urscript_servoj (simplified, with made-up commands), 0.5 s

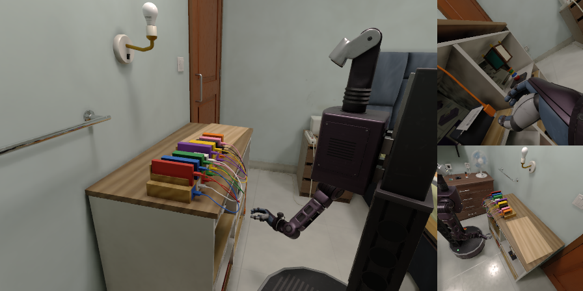R joints 3 18 -65 58 91 67 44, 399 -108 498, 87 47 -13, 47 -88 -2, 27, tips 13 19 105, 20 59 105, 5 59 105, -8 34 56, -18 34 49. Torso joints 509. Base. Camera -64 755 1214, 59 -73 -34, -77 -64 3
servoj([0.0591, 0.3179, -1.1405, 1.0148, 1.5816, 1.1728, 0.7653])
rq_move(170)
set_thumb([0.013, 0.019, 0.105])
set_index([0.020, 0.059, 0.105])
set_middle([0.005, 0.059, 0.105])
set_ring([-0.008, 0.034, 0.056])
set_little([-0.018, 0.034, 0.049])
set_torso([0.509])
set_base([0.000, 0.000, 0.0000])

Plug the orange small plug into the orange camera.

servoj([0.1006, 0.2825, -1.1121, 1.0314, 1.5917, 1.1480, 0.6842])
rq_move(168)
set_middle([0.005, 0.060, 0.105])
set_little([-0.018, 0.033, 0.048])
